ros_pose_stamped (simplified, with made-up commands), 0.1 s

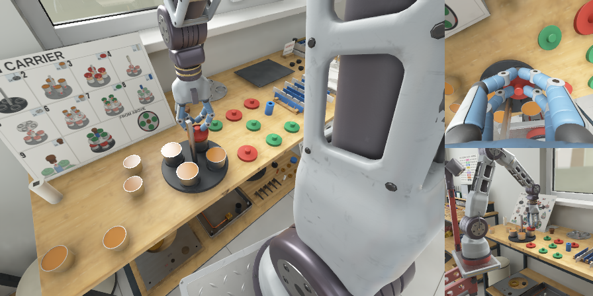R 731 59 90, 0 -1 -100, -12 -99 1, 0, tips 19 -8 144, 18 6 144, -18 14 146, -18 -15 146. Base. Camera 304 159 462, 62 -26 -74, -39 -92 0
pose: {position: {x: 0.7309, y: 0.0593, z: 0.0904}, orientation: {x: 0.998, y: -0.058, z: 0.000, w: 0.003}}
gripper: {position: 0.0000}
thumb: {thumb_x: 0.0188, thumb_y: -0.0084, thumb_z: 0.1444}
index: {index_x: 0.0184, index_y: 0.0064, index_z: 0.1435}
middle: {middle_x: -0.0184, middle_y: 0.0140, middle_z: 0.1461}
ring: {ring_x: -0.0184, ring_y: -0.0150, ring_z: 0.1459}
base: {forward: 0.0000, left: 0.0000, turn_left: 0.000}

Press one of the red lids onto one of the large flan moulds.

pose: {position: {x: 0.7316, y: 0.0588, z: 0.0811}, orientation: {x: 0.998, y: -0.058, z: 0.001, w: 0.003}}
thumb: {thumb_x: 0.0188, thumb_y: -0.0079, thumb_z: 0.1443}
index: {index_x: 0.0184, index_y: 0.0061, index_z: 0.1433}
middle: {middle_x: -0.0184, middle_y: 0.0051, middle_z: 0.1431}
ring: {ring_x: -0.0184, ring_y: -0.0063, ring_z: 0.1430}
base: {forward: 0.0001, left: -0.0002, turn_left: 0.000}
